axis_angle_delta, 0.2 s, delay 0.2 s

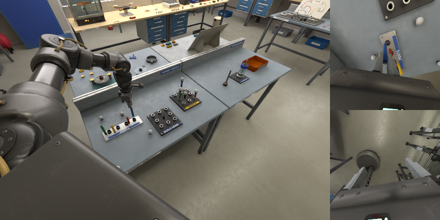R 390 -497 374, 0 0 -100, 0 -100 0, 110. L 510 534 151, 0 0 -100, -84 -54 0, 12. Base. Head 32 49. Camera 116 42 778, 56 35 -75, 52 -85 0

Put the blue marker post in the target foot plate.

right position: 0.1 -0.1 -0.1
left position: 6.6 -6.5 2.8; rotation: 0.00 -0.01 1.00 7.1; gripper: 0.0
head: -0.1 0.0
